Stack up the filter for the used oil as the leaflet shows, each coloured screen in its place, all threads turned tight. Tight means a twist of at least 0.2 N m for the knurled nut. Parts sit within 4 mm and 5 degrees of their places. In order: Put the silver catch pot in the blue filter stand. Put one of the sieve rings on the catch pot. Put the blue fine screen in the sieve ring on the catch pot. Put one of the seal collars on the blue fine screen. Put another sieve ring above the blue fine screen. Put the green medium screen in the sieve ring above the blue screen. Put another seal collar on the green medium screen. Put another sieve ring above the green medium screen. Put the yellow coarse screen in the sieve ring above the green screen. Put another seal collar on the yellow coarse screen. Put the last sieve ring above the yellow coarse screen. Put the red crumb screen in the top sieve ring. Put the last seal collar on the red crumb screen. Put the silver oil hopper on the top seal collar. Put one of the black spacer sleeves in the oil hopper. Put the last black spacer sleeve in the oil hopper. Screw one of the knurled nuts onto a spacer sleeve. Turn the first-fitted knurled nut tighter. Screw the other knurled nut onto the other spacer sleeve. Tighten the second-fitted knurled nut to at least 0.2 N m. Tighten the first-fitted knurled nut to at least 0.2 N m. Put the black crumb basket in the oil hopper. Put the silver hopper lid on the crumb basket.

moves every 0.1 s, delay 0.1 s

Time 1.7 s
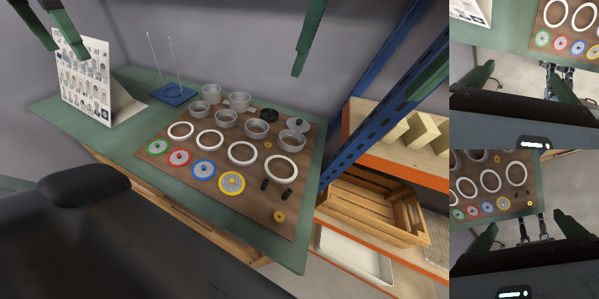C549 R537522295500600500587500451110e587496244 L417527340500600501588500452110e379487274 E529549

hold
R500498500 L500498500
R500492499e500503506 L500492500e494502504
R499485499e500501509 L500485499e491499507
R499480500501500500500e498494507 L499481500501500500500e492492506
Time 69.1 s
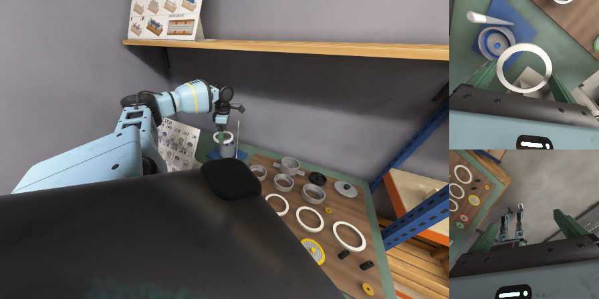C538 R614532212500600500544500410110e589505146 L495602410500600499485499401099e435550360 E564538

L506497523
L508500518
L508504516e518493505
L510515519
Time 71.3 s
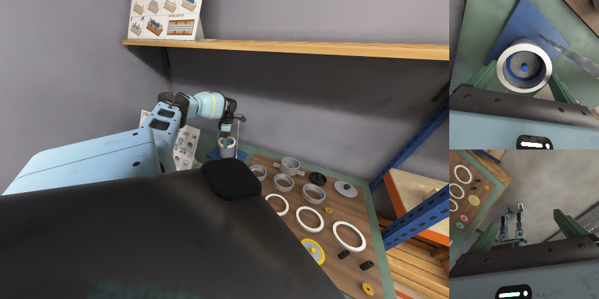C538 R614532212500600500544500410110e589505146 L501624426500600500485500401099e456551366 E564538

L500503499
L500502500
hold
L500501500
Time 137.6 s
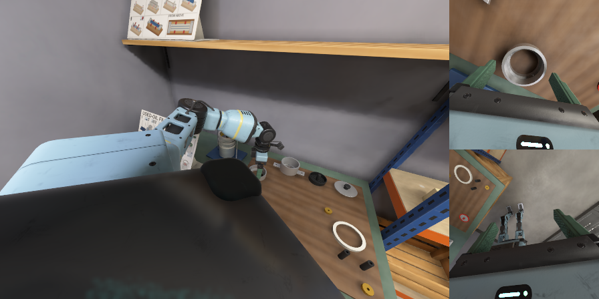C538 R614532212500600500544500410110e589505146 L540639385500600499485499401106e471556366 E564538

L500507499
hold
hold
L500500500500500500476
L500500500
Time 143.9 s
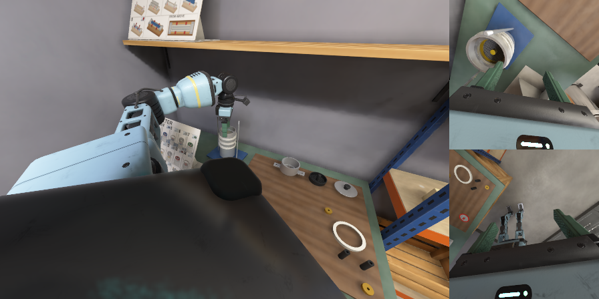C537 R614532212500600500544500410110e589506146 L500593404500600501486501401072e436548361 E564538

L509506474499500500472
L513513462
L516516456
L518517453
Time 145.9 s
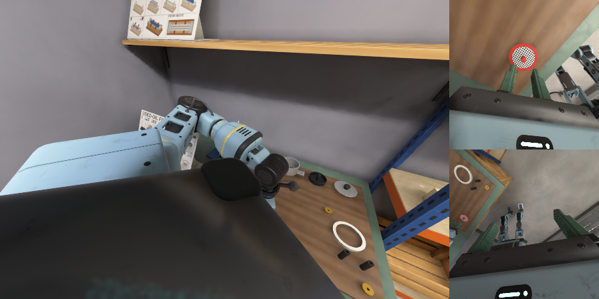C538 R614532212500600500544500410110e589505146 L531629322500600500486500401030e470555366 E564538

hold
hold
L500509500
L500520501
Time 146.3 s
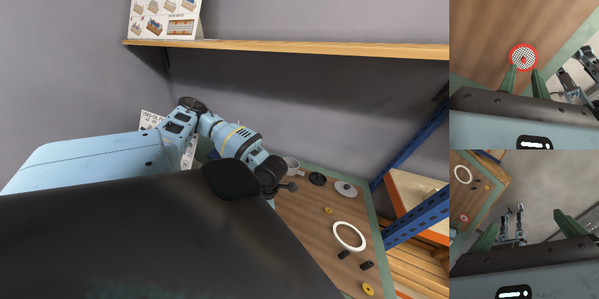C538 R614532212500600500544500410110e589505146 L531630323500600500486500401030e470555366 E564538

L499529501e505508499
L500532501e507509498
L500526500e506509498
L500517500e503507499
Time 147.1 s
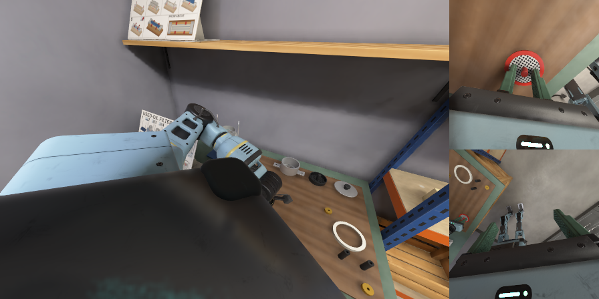C538 R614532212500600500544500410110e589506146 L531646323500600500486500401030e474561365 E564538

hold
hold
hold
L500498500
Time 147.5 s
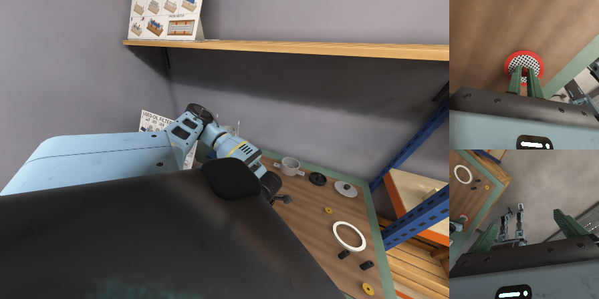C538 R614532212500600500544500410110e589506146 L531646323500600500486500401013e474561365 E564538

L500489500
L499478503
L495468515
L490464527
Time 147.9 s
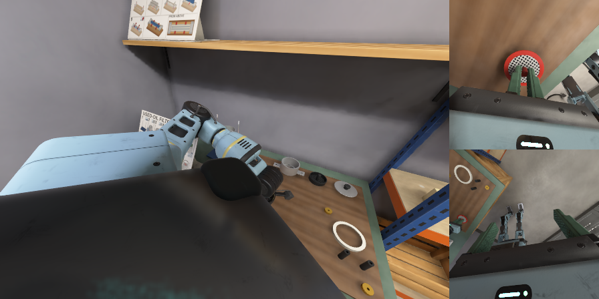C538 R614532212500600500544500410110e589506146 L530640324500600500486500401013e472559366 E564538

L486468537
L484475544500500500500
L483479546
L483479547
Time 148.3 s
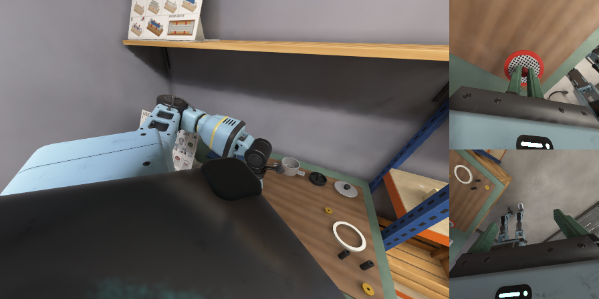C538 R614532212500600500544500410110e589506146 L525627339500600499486499401013e455553366 E564538

L483479546501500500500
L484478546
L484478548
L483478548
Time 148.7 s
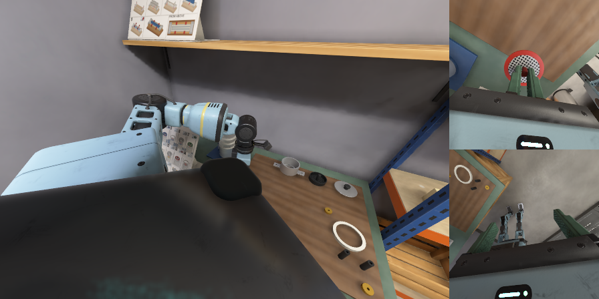C538 R614532212500600500544500410110e589506146 L516616362500600499486499401013e440551362 E564538

L483478546
L483478547
L483479547
L483478547
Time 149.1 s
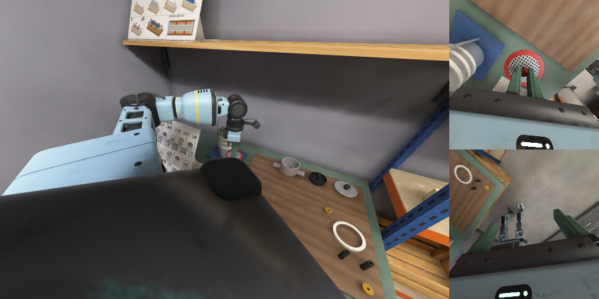C538 R614532212500600500544500410110e589506146 L508606383501600499486499401013e434550360 E564538

L484479548
L486481549502500501500
L491485552
L497490553
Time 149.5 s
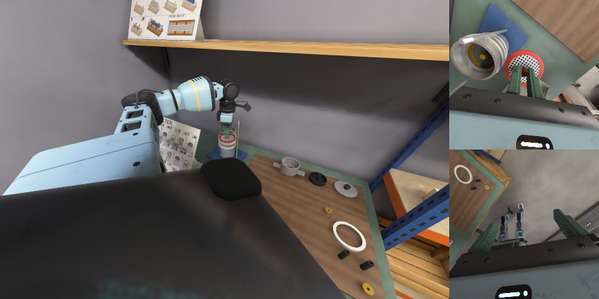C538 R614532212500600500544500410110e589506146 L500598404500600499486499401013e436549361 E564538

L502496551e533493510
L504501546
L504505531
L502511514
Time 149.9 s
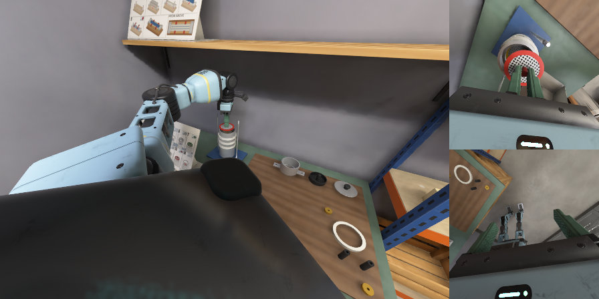C538 R614532212500600500544500410110e589506146 L500596424500600499486499401013e450546365 E564538

L501507505
hold
L501501500
hold
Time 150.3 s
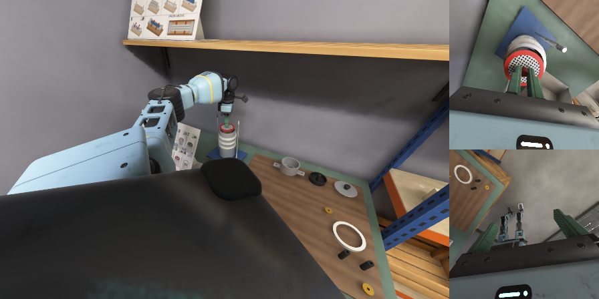C538 R614532212500600500544500410110e589506146 L501599426500600500486500401013e453547366 E564538

hold
hold
L500501499
L501503499
L501505499
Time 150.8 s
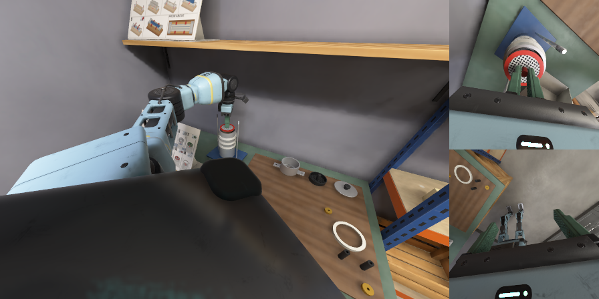C538 R614532212500600500544500410110e589506146 L501599426500600500486500401013e453547366 E564538

L500506499
L500505500
L500505500
L500506500
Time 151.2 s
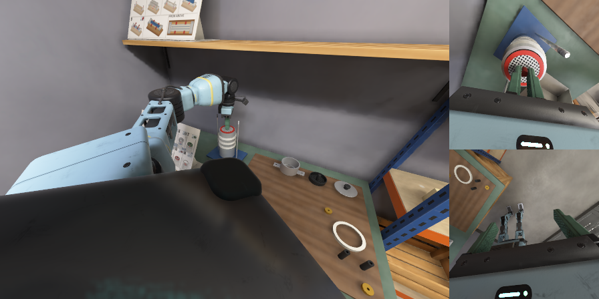C538 R614532212500600500544500410110e589506146 L501601426500600500486500401013e453547365 E564538

L500506500
L500505500
L500505500
L500506500
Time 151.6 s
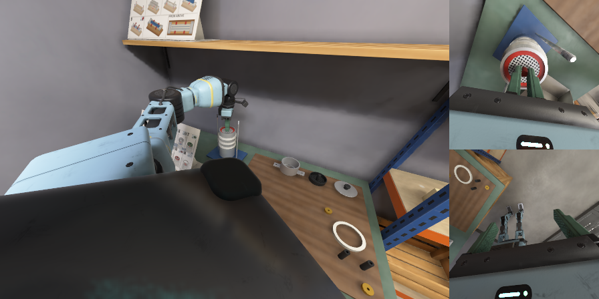C538 R614532212500600500544500410110e589506146 L501604426500600500486500401013e453548365 E564538

L500506500
L500505500
L500504500
L500503500
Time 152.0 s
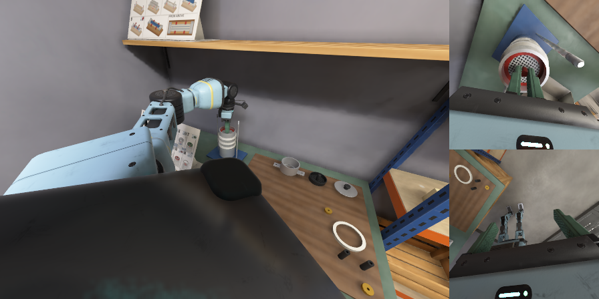C538 R614532212500600500544500410110e589506146 L501606426500600500486500401013e453548365 E564538

hold
hold
L500501500500500500518
hold
hold
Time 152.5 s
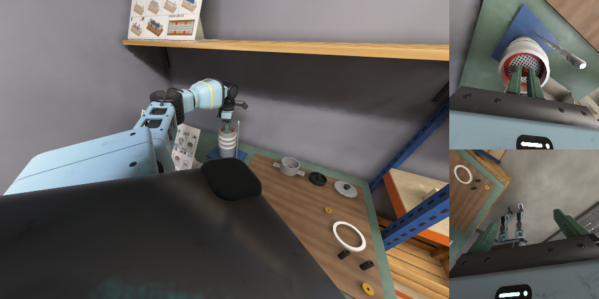C538 R614532212500600500544500410110e589506146 L501607426500600500486500401016e453549366 E564538

hold
L500494500
L500483500
L499474493
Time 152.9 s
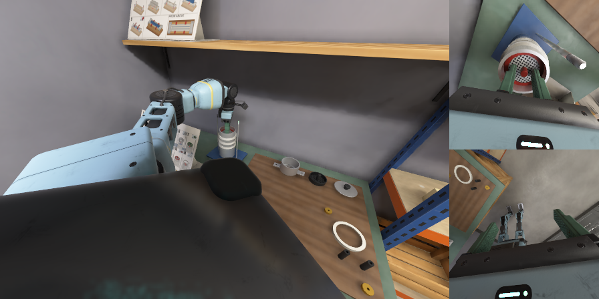C538 R614532212500600500544500410110e589506146 L501606426500600500486500401031e453548366 E564538

L498470480
L497475467
L498487455
L504497449
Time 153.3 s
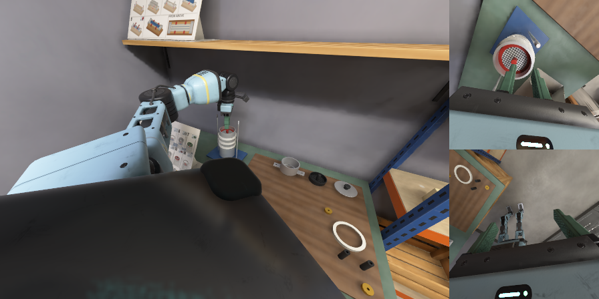C538 R614532212500600500544500410110e589506146 L500595418500600500486500401031e446547364 E564538

L513500449
L522500452
L529500455
L533499456
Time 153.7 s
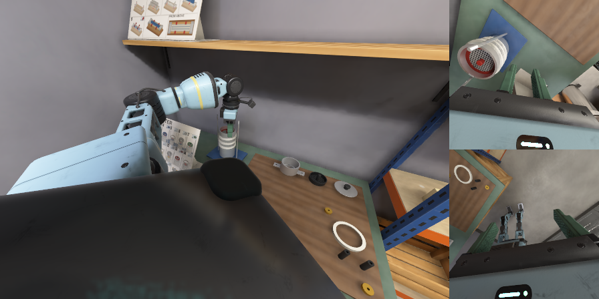C538 R614532212500600500544500410110e589506146 L506593396500600501486501401031e438548361 E564538

L534499458
L533500459e520495506
L533499458e524493506
L532498459e525493505
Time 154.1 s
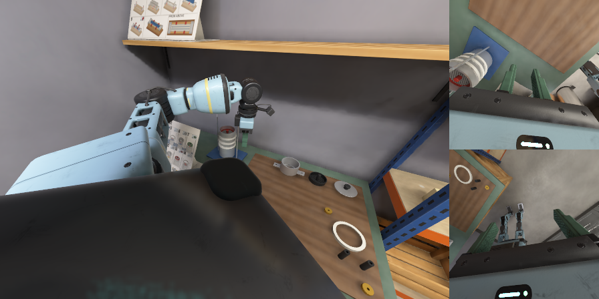C538 R614532212500600500544500410110e589505146 L519593380500600501486501401031e446547364 E564538

L529500463e527496505
L524499470e523494503
L515501480499500500500e516498502
L508497490
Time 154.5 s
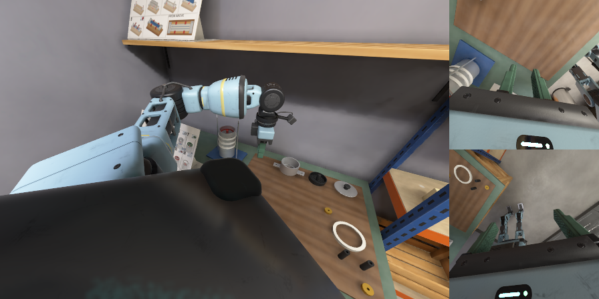C538 R614533212500600500544500410110e589506146 L533593362499600500486500401031e457544366 E564538

hold
L501500500
hold
L500500500
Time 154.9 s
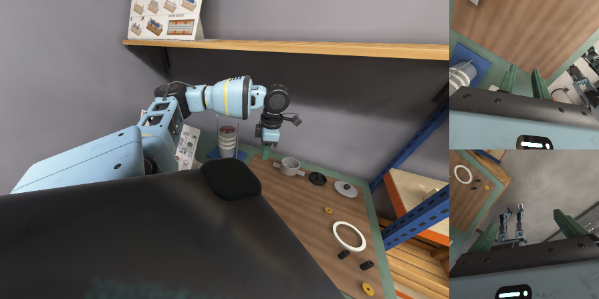C538 R614532212500600500544500410110e589505146 L536592359500600500486500401031e459544366 E564538

B501500496
B506499485
B512498470
B517497456
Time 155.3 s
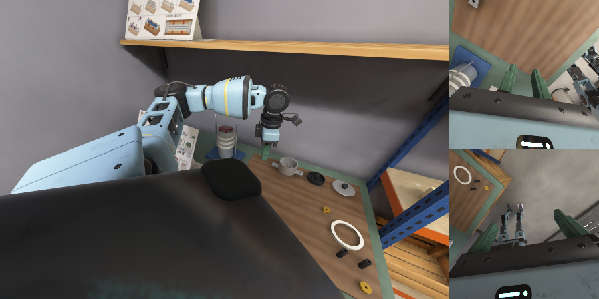C537 R614532212500600500544500410110e590506146 L536592359500600500486500401031e460544366 E564538

B522497444
B525496435
B526495431
B526495432
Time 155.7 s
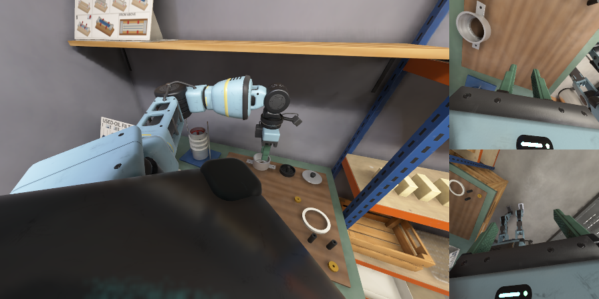C538 R614532212500600500544500410110e589505145 L536592359500600500486500401031e459544366 E564538

B524496436
B521496443
B517497454
B512498469
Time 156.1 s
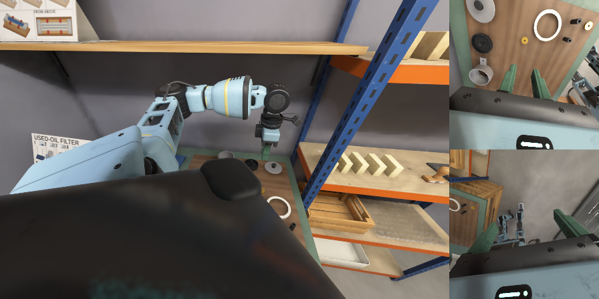C538 R614532212500600500544500410110e588506145 L535592359500600500486500401031e459544366 E564538

B506499484
hold
hold
hold
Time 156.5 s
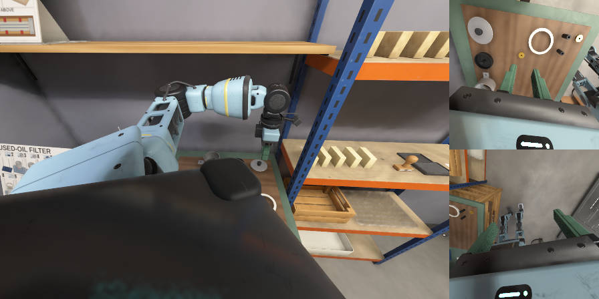C538 R614532212500600500544500410110e588505146 L535592359500600500486500401031e458544366 E564538

hold
hold
hold
hold
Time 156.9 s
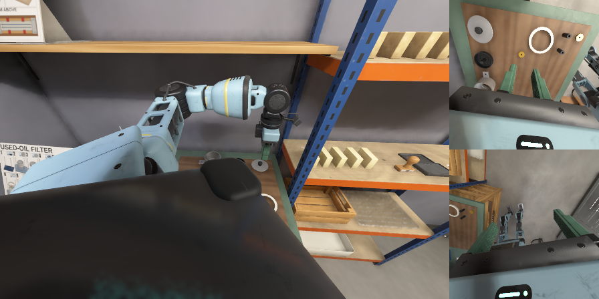C538 R614532212500600500544500410110e589505146 L535592359500600500486500401031e459544366 E564538

L500501499500500500540
L502509495500500500540
L504519489500500500540
L506530483500500500540
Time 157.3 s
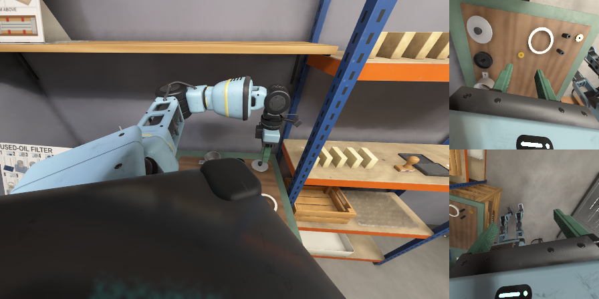C538 R614532212500600500544500410110e589505146 L536593359500600500486500401044e460544366 E564538

L508539477500500500540
L508543475500500500530
L508543476
L507543481e516510500
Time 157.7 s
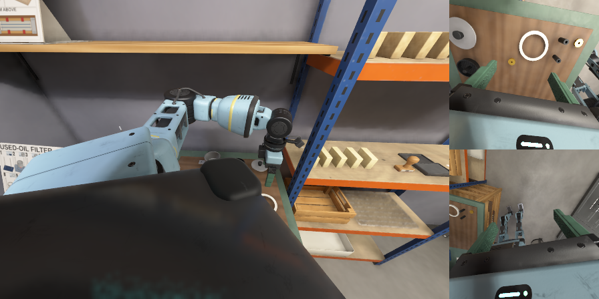C538 R614532212500600500544500410110e589505146 L539610349499600500486500401109e465548367 E564538

L504540487e514510499
L502530493e506508500
L501519498499500499500
L500508500
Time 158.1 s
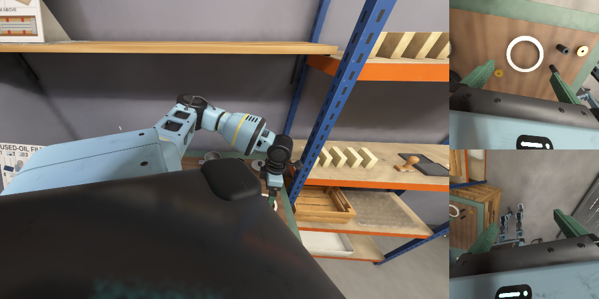C538 R614532212500600500544500410110e589505146 L541627343500600501486500401110e471553366 E564538

L500502500
hold
hold
L500510500
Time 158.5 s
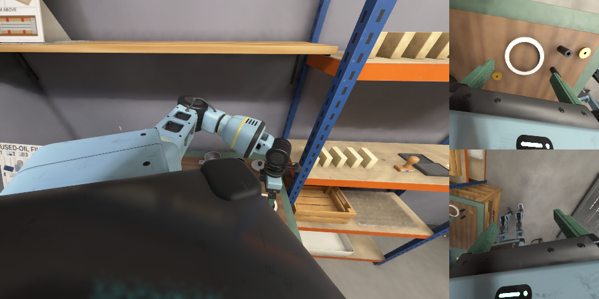C538 R614532212500600500544500410110e589505146 L542629343500600500486500401110e471554366 E564538

L501522500
L501532499
L501536499
L501529500
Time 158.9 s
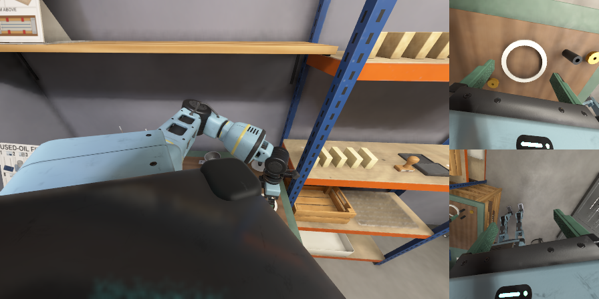C538 R614532212500600500544500410110e589505146 L542640343500600500486500401110e473557366 E564538

L501518500
L500508500
hold
hold
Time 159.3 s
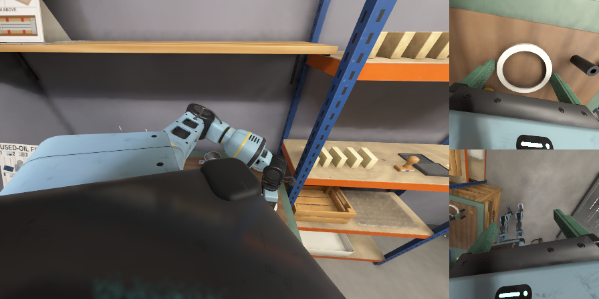C538 R614532212500600500544500410110e589505146 L542647343500600500486500401110e475561365 E564538

L500499500500500500482
hold
hold
hold
L500498500
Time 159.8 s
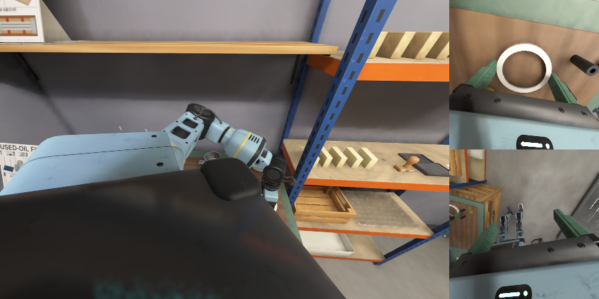C538 R614532212500600500544500410110e589505146 L542647343500600500486500401099e475561365 E564538

L500489501500500500492
L497478501e493488502
L484470503500499500500
L471467507500498500500
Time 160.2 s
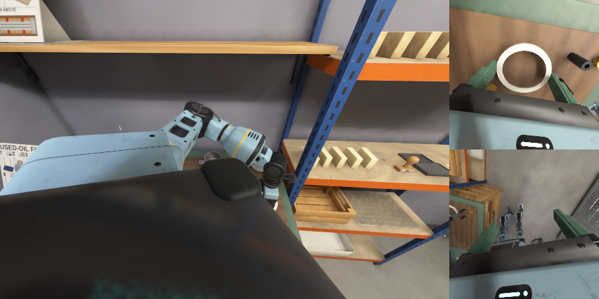C538 R614532212500600500544500410110e589505146 L541642343500600500486500401099e474558366 E564538

L459474510500497501500
L453481512500496501500
L450484513500495500500
L451484513500496500500
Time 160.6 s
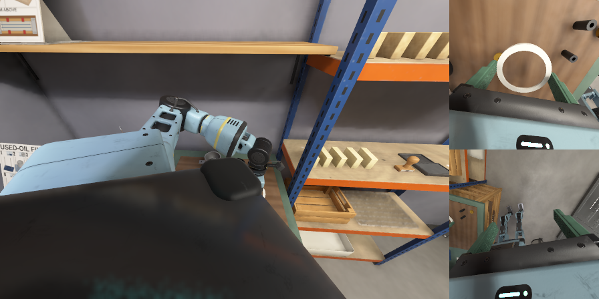C538 R614532212500600500544500410110e589506146 L525630347500600500491500400099e453553365 E564538

L450484512500496501500
L451484512500495501500
L450485513500495500500e444498470
L451485513500496500500e447500466
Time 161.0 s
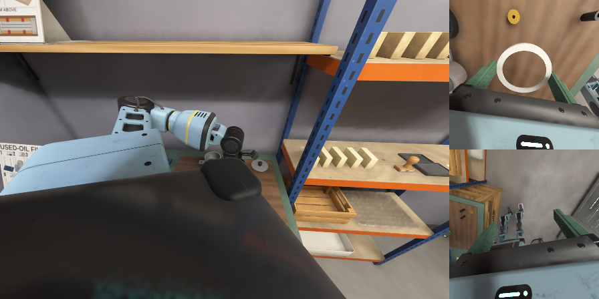C538 R614532212500600500544500410110e589506146 L503623353500600500498500400099e428551357 E564538

L451485513500496501500e453500464
L451484513500496501500
L451485513500496500500
L450484513500495500500e466498458
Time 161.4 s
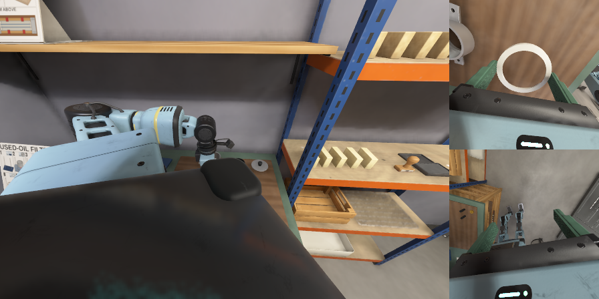C538 R614532212500600500544500410110e589506146 L483617357500600500503500400099e406550341 E564538

L449484513500495501500e471499459
L451485513501496501500e477498462
L451485514501496501500e481497464
L450484514500496501500e485496468
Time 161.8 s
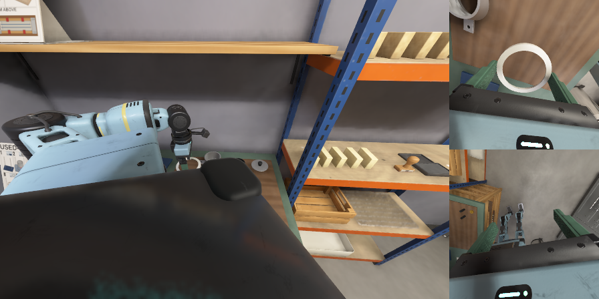C538 R614532212500600500544500410110e589506146 L458609363500600500511500401099e393549322 E564538

L450484513500496500500e488496471
L450485513500495500500e490496474
L450486514500495501500e493496479
L450487514500496501500e496496484
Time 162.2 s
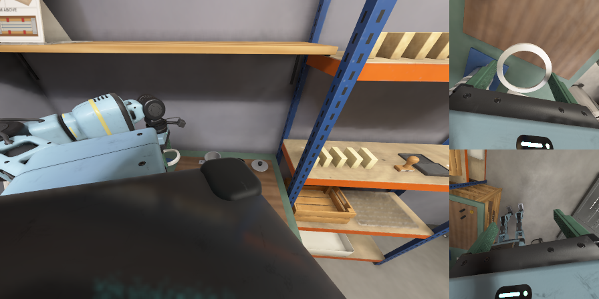C538 R614532212500600500544500410110e589505146 L435602369501600500517500402099e387548309 E564538

L449489514500496501500e496497485
L448492514501495500500
L448495515501495500500
L449497517500496501500
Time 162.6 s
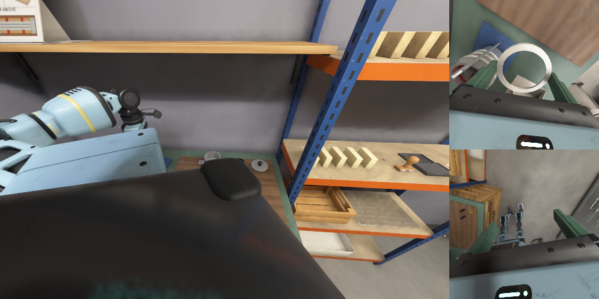C538 R614532212500600500544500410110e589505146 L412597374501600500524500403099e385546302 E564538

L458498527500497501500
L469499538500498501500
L483500545
L496502544
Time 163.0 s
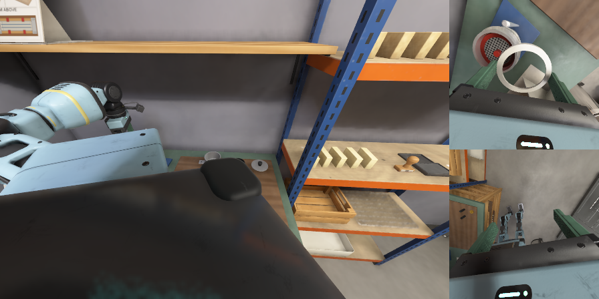C537 R614532212500600500544500410110e589506146 L393596386501600499529499404099e387545309 E564538

L501506530
L502509515
L501507505
hold
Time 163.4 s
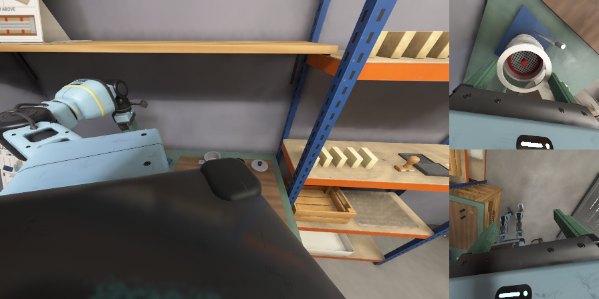C538 R614532212500600500544500410110e589505145 L392598398500600499529499404099e392545321 E564538

hold
L501500501
hold
L502502500e500505500
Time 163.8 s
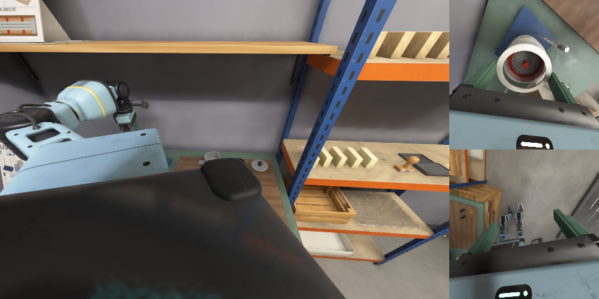C538 R614532212500600500544500410110e589505146 L392599399500600500529500404099e393546322 E564538

L503504499
L502505499
L501505500
L500506500
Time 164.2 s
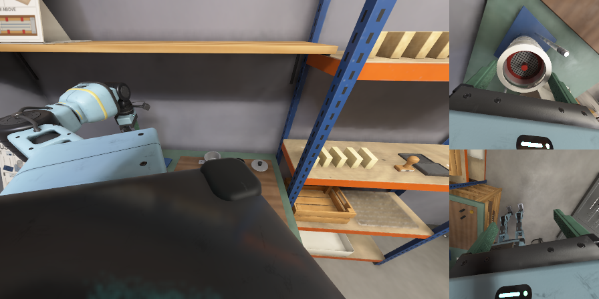C538 R614532212500600500544500410110e589505146 L393601399500600500529500404099e392547322 E564538

L500506500
L500505500
L500505500
L500505500
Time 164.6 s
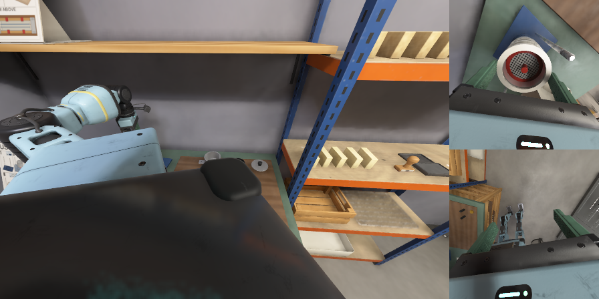C538 R614532212500600500544500410110e589505146 L393603399500600500529500404099e392548322 E564538

L500503500
L500502500
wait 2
L500500500500500500500
hold
